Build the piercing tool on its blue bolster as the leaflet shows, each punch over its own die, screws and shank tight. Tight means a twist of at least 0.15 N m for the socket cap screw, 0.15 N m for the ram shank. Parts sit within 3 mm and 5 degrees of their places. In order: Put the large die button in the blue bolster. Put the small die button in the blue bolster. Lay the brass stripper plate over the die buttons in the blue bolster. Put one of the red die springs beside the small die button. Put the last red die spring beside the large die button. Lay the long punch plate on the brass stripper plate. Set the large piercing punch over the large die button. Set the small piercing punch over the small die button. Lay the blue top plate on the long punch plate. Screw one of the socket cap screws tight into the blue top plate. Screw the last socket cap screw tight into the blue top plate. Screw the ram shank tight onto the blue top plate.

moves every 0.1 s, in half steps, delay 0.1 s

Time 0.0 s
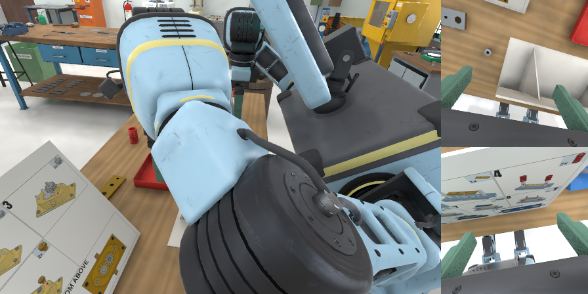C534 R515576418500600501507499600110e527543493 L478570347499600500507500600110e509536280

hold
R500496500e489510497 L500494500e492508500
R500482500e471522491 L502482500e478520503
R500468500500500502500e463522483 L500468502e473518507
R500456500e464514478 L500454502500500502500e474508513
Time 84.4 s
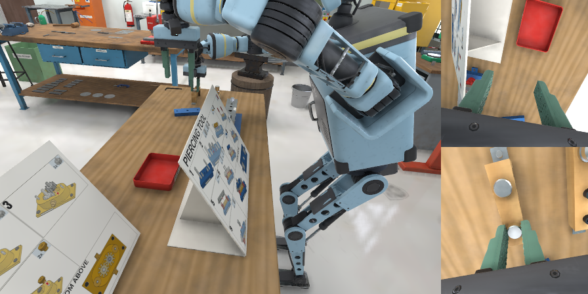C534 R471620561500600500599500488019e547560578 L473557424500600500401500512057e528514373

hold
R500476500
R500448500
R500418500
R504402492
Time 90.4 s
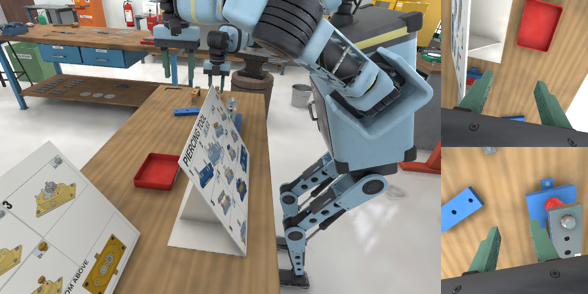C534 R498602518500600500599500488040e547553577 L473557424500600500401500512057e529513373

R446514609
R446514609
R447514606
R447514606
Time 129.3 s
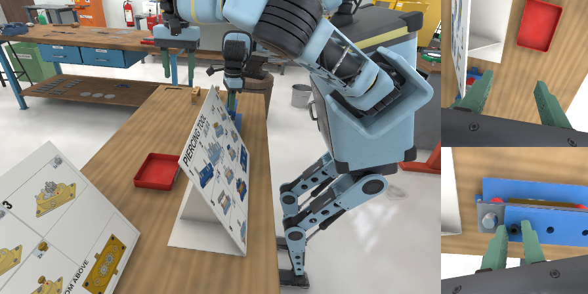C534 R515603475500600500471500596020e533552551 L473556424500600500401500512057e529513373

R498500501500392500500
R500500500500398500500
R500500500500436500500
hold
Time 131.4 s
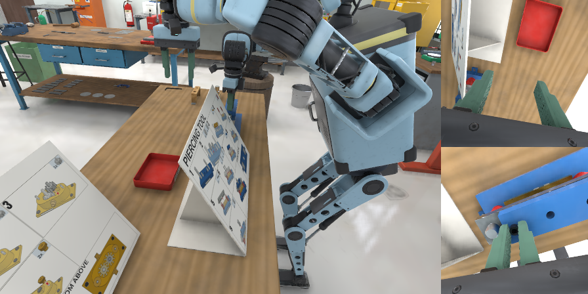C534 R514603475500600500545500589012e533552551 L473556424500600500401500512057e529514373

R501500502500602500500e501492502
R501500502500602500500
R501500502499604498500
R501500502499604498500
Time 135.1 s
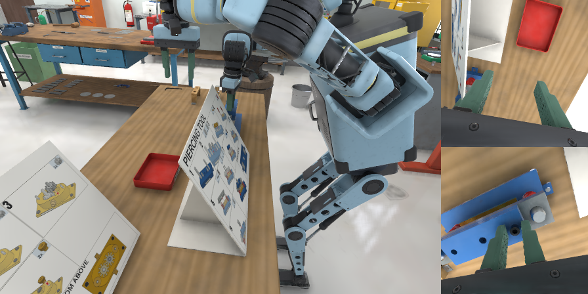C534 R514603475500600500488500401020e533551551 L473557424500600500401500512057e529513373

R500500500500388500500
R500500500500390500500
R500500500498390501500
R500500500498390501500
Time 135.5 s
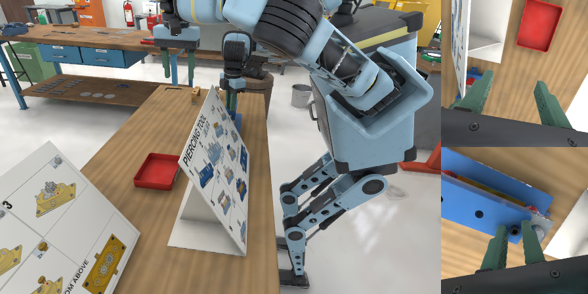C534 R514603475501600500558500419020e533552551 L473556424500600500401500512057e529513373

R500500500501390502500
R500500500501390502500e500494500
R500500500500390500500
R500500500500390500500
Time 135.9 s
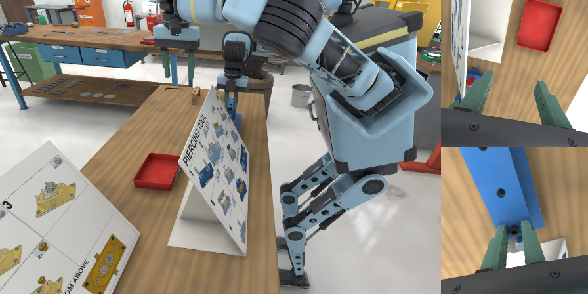C534 R514603475500600500600500499020e533551552 L473557424500600500401500512057e529513373

R500500500500390500500
R500500500500390500500
R500500500500390500500
R500500500500390500500
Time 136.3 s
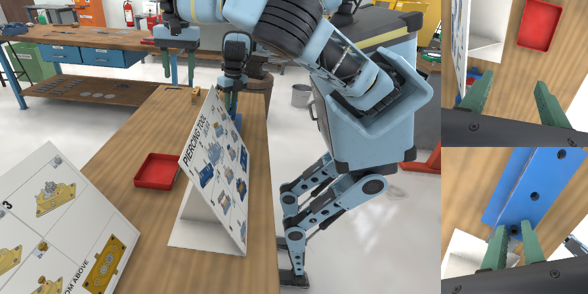C534 R514603475500600500568500573020e533552552 L473556424500600500401500512057e529513373

R500500500500390500500
R500500500500390500500
R500500500500390500500
R500500500501390502500
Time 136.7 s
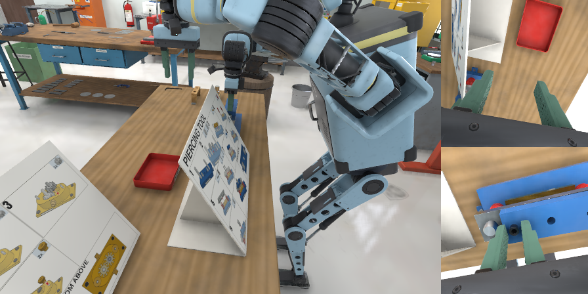C534 R514603475500600500502500600020e533553552 L473556424500600500401500512057e529513373

R500500500501390502500
R500500500500392500500
R500500500500392500500e500494500
R500500500500414500500
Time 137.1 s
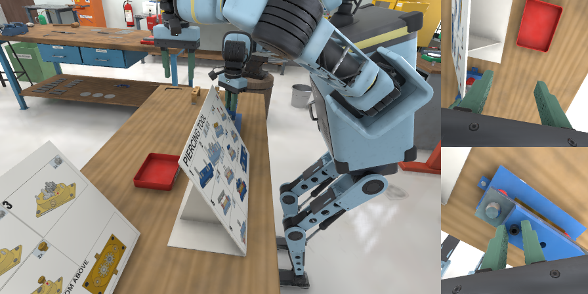C534 R514603475500600500428500569020e533553552 L473556424500600500401500512057e529513373

R500500500500458500500
hold
hold
R500500500500500500480
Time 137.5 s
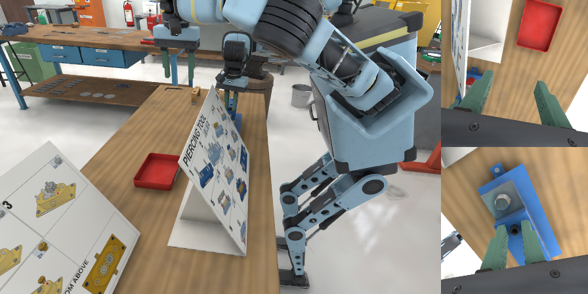C534 R514603475500600500407500536020e533552552 L473556424500600500401500512057e529513373

hold
hold
hold
hold
hold
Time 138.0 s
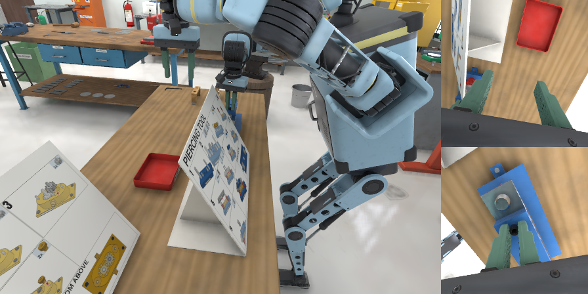C534 R514603475500600500407500536012e533552552 L473557424500600500401500512057e529513373

R500500500500546500500
R500500500500594500500
R500500500500610500500
R500500500500610500500
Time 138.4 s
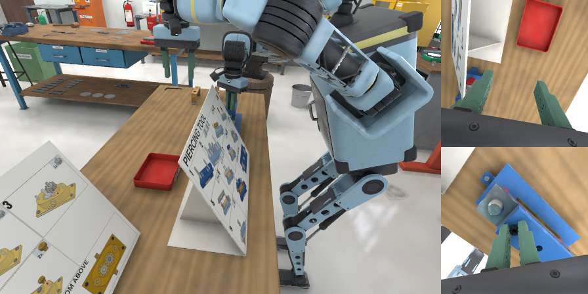C534 R514603475500600500439500579012e533553552 L473556424500600500401500512057e529513373

R500500500500610500500
R500500500500610500500e500494500
R500500500499610498500
R500500500499610498500
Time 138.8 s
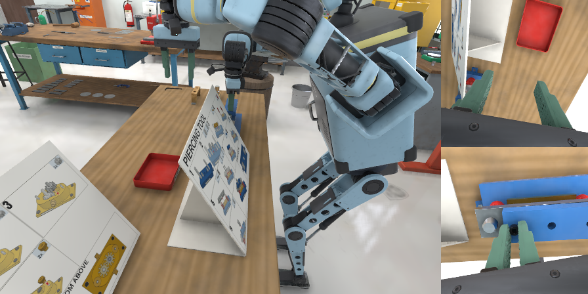C534 R514603475500600500507500600012e533552551 L473556424500600500401500512057e529513373

R501500502500610500500
R501500502500612500500
R501500502500612500500e500494500
R501500502499610498500
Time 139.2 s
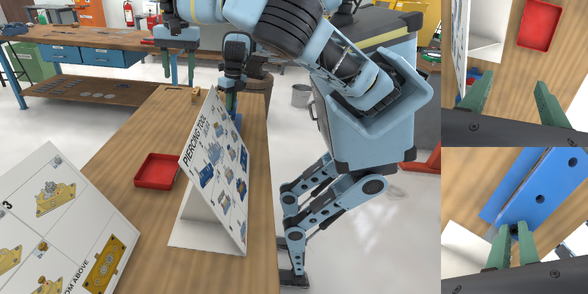C534 R514603475500600500579500561012e533553552 L473557424500600500401500512057e529513373

R501500502499610498500
R501500502500610500500
R501500502502610499500
R501500502501610498500e500494500
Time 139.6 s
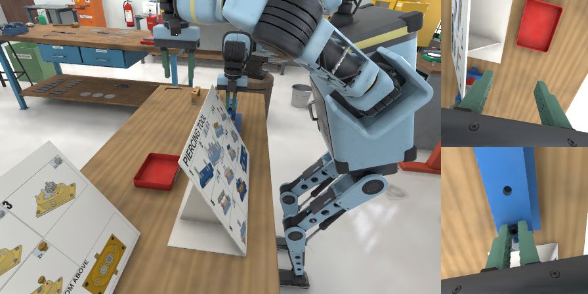C534 R514603475500600500598500483012e533552552 L473557424500600500401500512057e529513373

R501500502499610498500
R501500502500610500500
R501500502502610499500
R501500502502610499500
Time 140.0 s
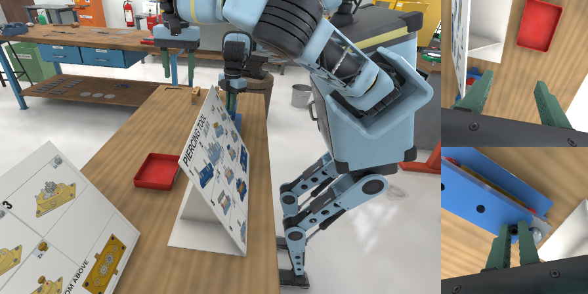C534 R514603475500600500545500411012e533552552 L473557424500600500401500512057e529513373

R503500501500612500500
R503500501500610500500e501492502
R503500501499610498500
R503500501499610498500
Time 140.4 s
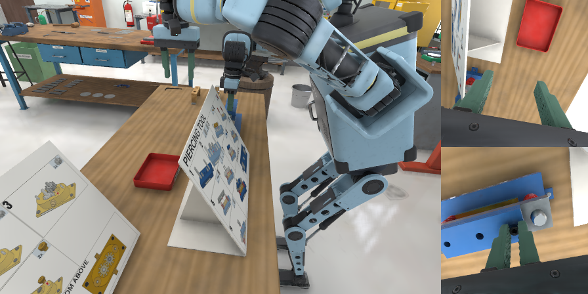C534 R514604475499600500473500404012e533551552 L473557424500600500401500512057e529513373

R503500501499610498500
R502500499499610498500
R502500499499610498500
R502500499501602497500e499492498
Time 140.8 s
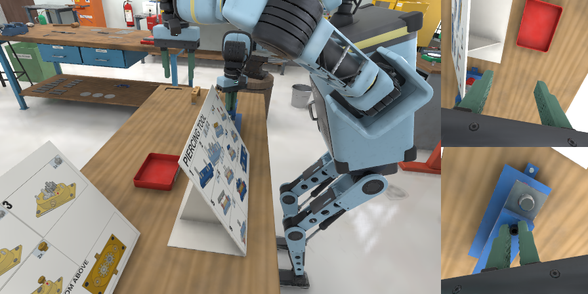C534 R514604475500600499406500465012e533551552 L473557425500600500401500512057e529513373

R502500499501562497500
R500500500500522500500
R500500500500504500500
hold
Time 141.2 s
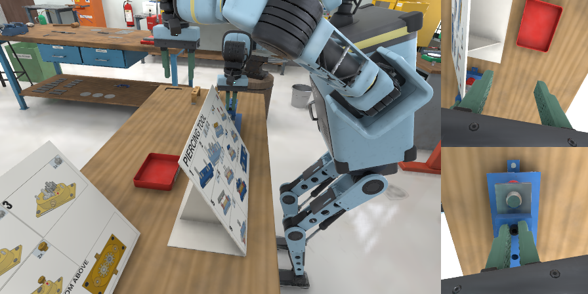C534 R514604475500600500400500492012e533550552 L473557424500600500401500512057e529513373

R500500500500500500510
R500500500500500500508
hold
hold
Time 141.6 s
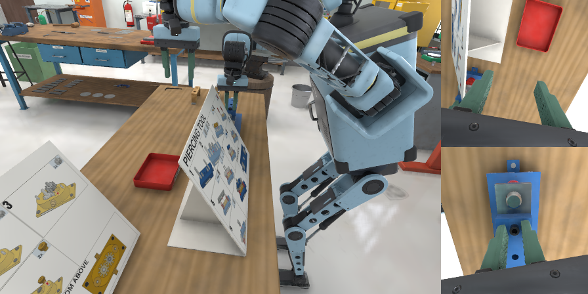C534 R514604475500600500400500492020e533550552 L473556424500600500401500512057e529513373

R500500500500492500500
R500500500500454500500
R500500500500414500500
R500500500500396500500
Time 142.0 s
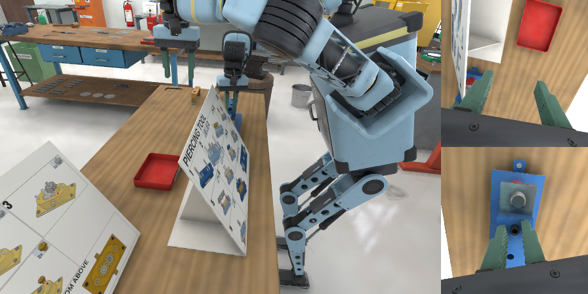C534 R514604475500600500405500469020e533550552 L473556424500600500401500512057e529513373

R500500500500392500500
R500500500500392500500
R500500500500392500500
R500500500501392502500
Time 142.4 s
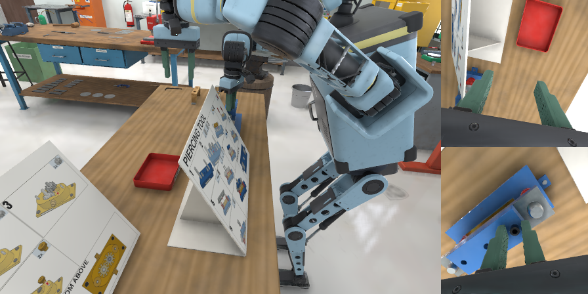C534 R514604475501600500457500410020e533551551 L473556424500600500401500512057e529513373

R500500500499392503500
R500500500500392500500
R500500500500392500500
R500500500500392500500
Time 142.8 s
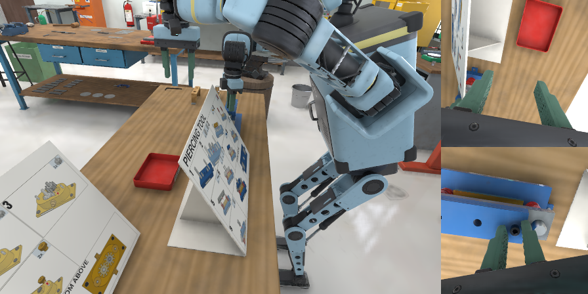C534 R514604475500600500537500407020e533552551 L473556424500600500401500512057e529513373

R500500500500394500500e501494502
R500500500500394500500
R500500500500392500500
R500500500500392500500
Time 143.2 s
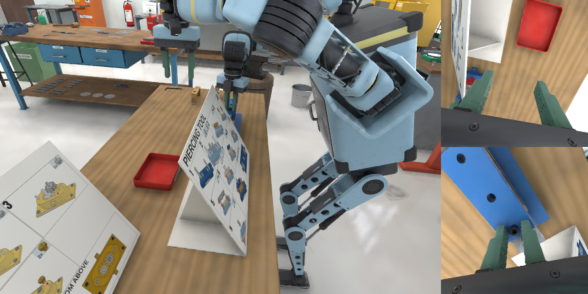C534 R514604475500600500593500463020e533551551 L473556424500600500401500512057e529513373

R500500500500392500500
R500500500500394500500
R500500500500400500500
R500500500500438500500
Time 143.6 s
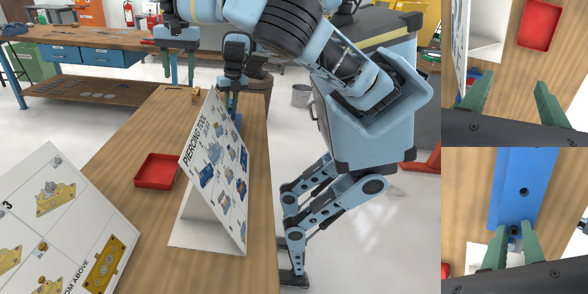C534 R514604475500600500591500541020e533552551 L473557424500600500401500512057e529513373

R500500500500478500500
hold
R500500500500500500480
hold
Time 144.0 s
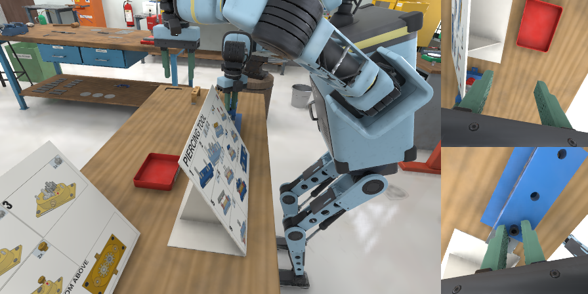C534 R514604475500600500582500558020e533552551 L473557424500600500401500512057e529513373

hold
hold
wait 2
R500500500500546500500
R500500500500590500500
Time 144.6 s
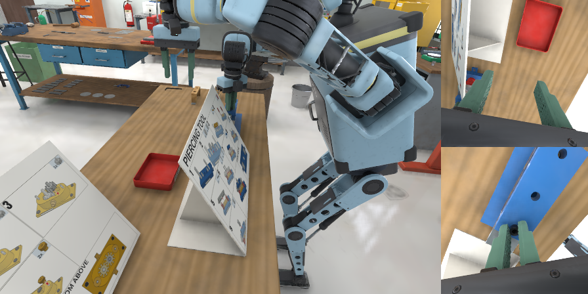C534 R514604475500600500582500558012e533552551 L473557424500600500401500512057e529513373

R500500500500606500500e501494502
R500500500500606500500
R500500500500608500500
R500500500500608500500
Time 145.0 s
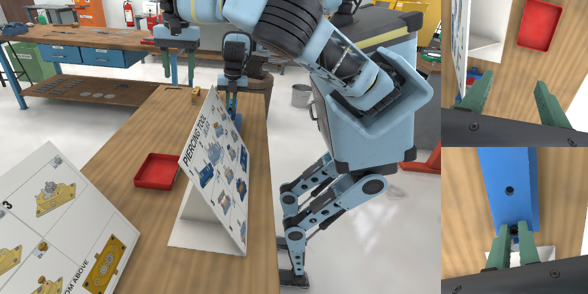C534 R514604475500600500599500488012e533552551 L473556424500600500401500512057e529513373

R500500500500608500500
R500500500500606500500
R500500500500606500500e501494502
R500500500500606500500
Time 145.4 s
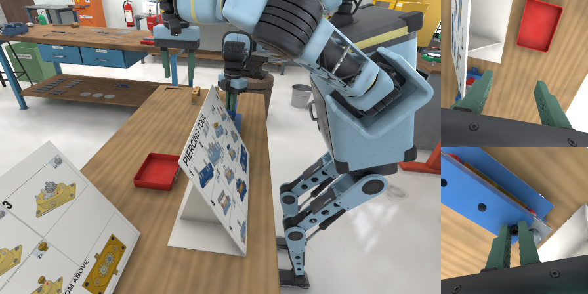C534 R514604475500600500559500420012e533552551 L473557424500600500401500512057e529513373

R500500500500606500500
R500500500500608500500
R501500502500606500500
R501500502500608500500e500494500
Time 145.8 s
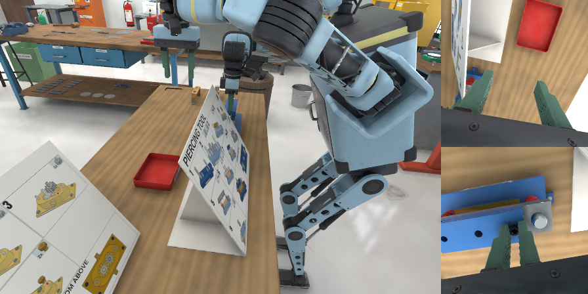C534 R514604475500600500483500401012e533551551 L473557424500600500401500512057e529513373

R500500500500608500500
R501500502499608498500
R501500502499608498500
R501502502500600500500
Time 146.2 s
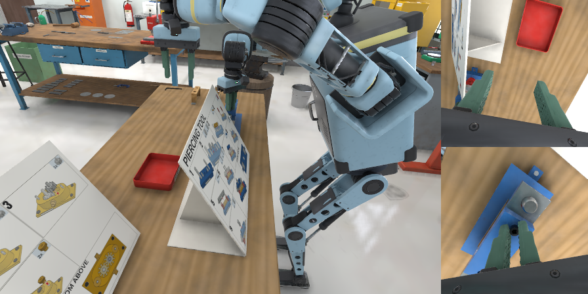C534 R514604475500600500417500444012e533551552 L473557424500600500401500512057e529513373

R502502499500564500500
hold
hold
hold
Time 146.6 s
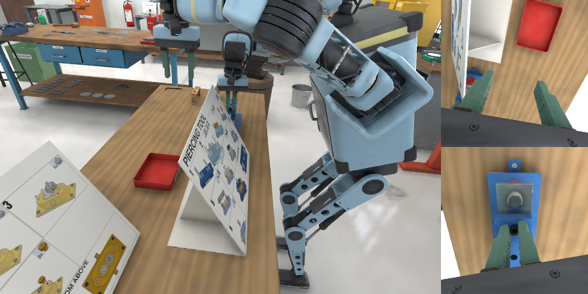C534 R514604475500600500401500489012e533551552 L473556424500600500401500512057e529513373

R500500500500500500510
hold
hold
R500500500
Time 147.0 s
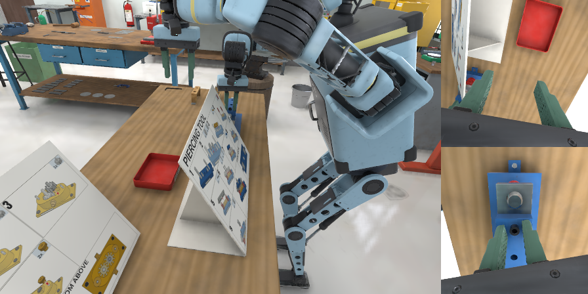C534 R514604475500600500401500489022e533551552 L473557424500600500401500512057e529513373

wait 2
R501474502500498500500
R496450508500492500511
R482456531500466500500
R470482553502440499500
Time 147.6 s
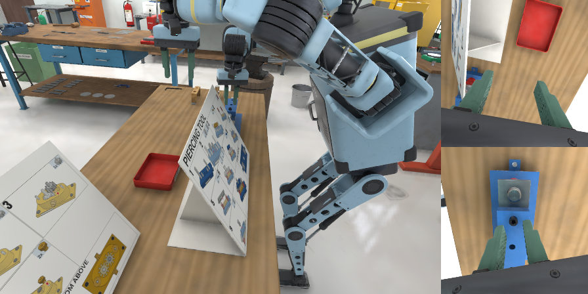C534 R514597477500600499402499483031e534548552 L473556424500600500401500512057e529513373

R462500568502426499500
R460512569500422500500
R462516568500422500500
R462516568500422500500e519504540
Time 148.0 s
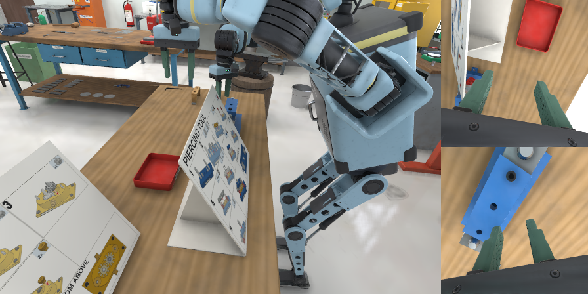C534 R505598493500600500430500428033e538550564 L473557425500600500401500512057e529513373

R465516569501420502500
R467516569501420502500
R471516570500420500500
R477516568500420500500
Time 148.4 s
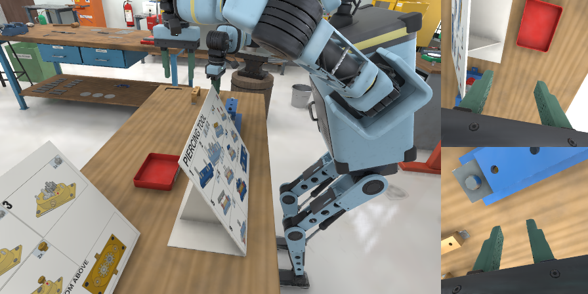C534 R498601506500600500476500403033e542551570 L473556424500600500401500512057e529513373

R483516566501420502500
R486516565501420502500
R491516566502422499500
R495516564502422499500
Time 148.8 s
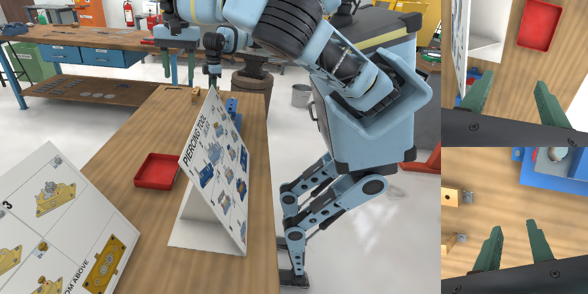C534 R494605523500600500542500409033e548554579 L473556424500600500401500512057e529513373

R500516563501422502500
R505516563501420502500e531500534
R511516562500420500500
R513514563500420500500
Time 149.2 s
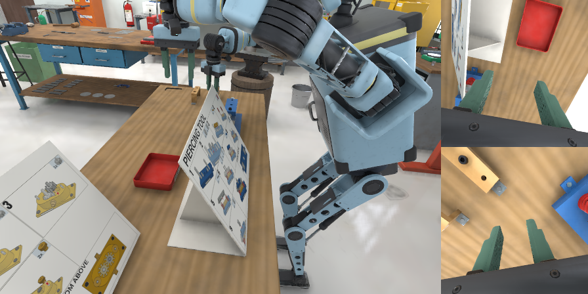C534 R495608535500600500582501442033e553554585 L473556424500600500401500512057e529513373

R517516562500422500500
R517516562500422500500
R516516560500422500500
R516514558502424499500
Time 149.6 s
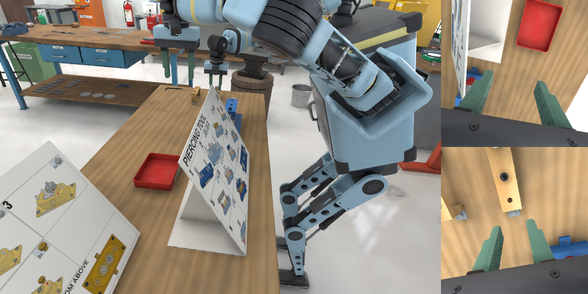C534 R498612548500600500600500498033e562556592 L473557424500600500401500512057e529513373

R513512548502438499500
R509508535500456500500
R504504520500476500500
hold
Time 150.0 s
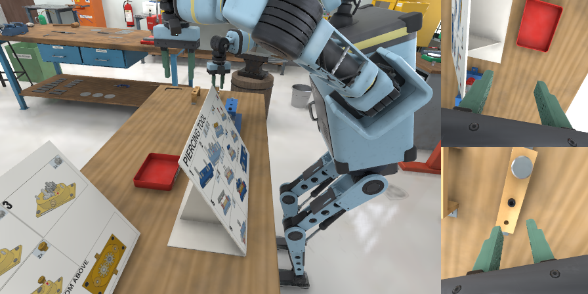C534 R501614558500600500593500538033e569557597 L473556424500600500401500512057e529513373

hold
hold
R497516509
R493534519e500504500
R492548521
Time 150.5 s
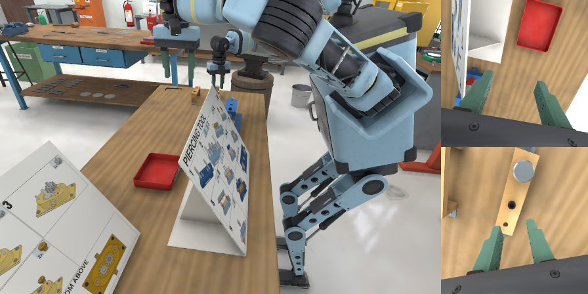C534 R500615559500600500592500539033e569557597 L473556424500600500401500512057e529513373

R491548518
R495542510
R499530503
R500516500
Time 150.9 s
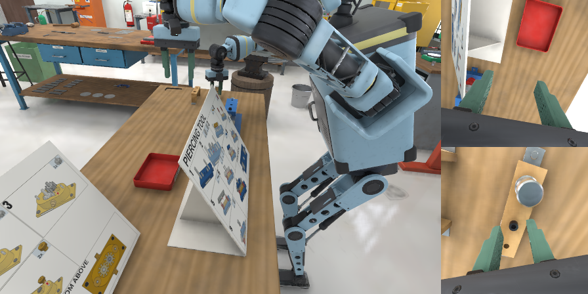C534 R499626563500600500592500539033e569560597 L473557424500600500401500512057e529513373

R500504500
hold
R500500500500500500467
hold
hold
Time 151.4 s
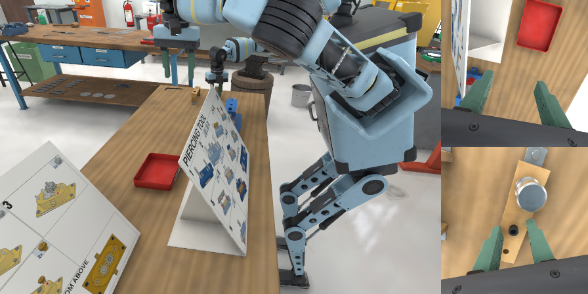C534 R499627563500600500592500539033e569561597 L473556424500600500401500512057e529513373

hold
hold
hold
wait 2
R500476500
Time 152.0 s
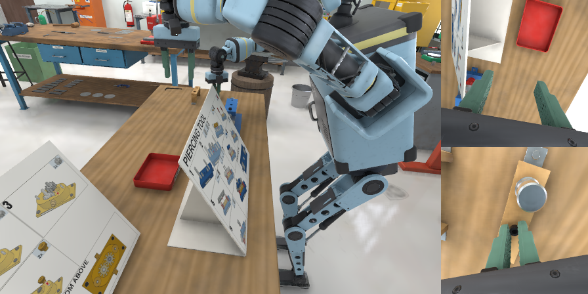C534 R499627562500600500592500539011e569561597 L473557424500600500401500512057e529513373

R501450497500498500500
R504426486500486500500
R510418470500472500500
R514432450500452500500
